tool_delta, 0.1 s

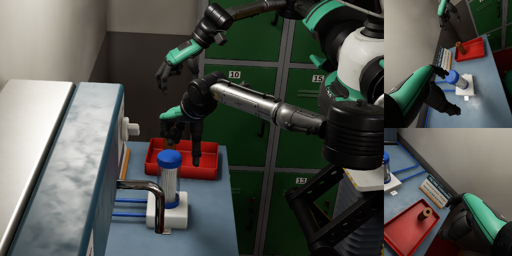R 0 665 1507, 1 100 0, -98 1 -21, 63, tips 15 8 125, 24 85 126, 6 85 125, -10 40 66, -22 40 59. L 19 659 1156, -1 100 -1, 48 0 -88, 90, tips 16 5 124, 23 -101 126, 6 -98 126, -10 -40 62, -22 -39 57. Base. Camera 885, 3 46 89, 100 -5 0

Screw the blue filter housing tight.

R500500500500500500501t500500500i500500500m500500500r500500500l500500500 L505554491500501467499t500501500i500502500m500500500r500500501l500500501 B500500500
